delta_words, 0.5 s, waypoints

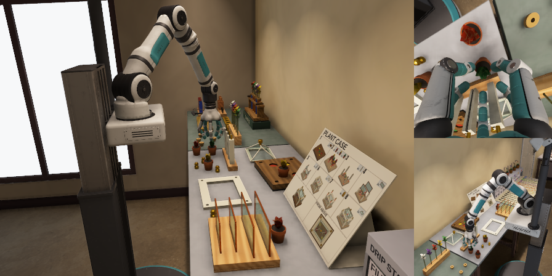R 1 503 1577, 0 100 0, 97 0 25, 58, tips 0 -37 147, 35 -12 147, 21 30 147, -22 30 147, -35 -11 147. Base. Camera 1430, -1 31 95, 100 5 0

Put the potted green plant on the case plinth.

R left 1 down 60 away 1 open 1t500500501i499501500m499499500r499500500l501500500
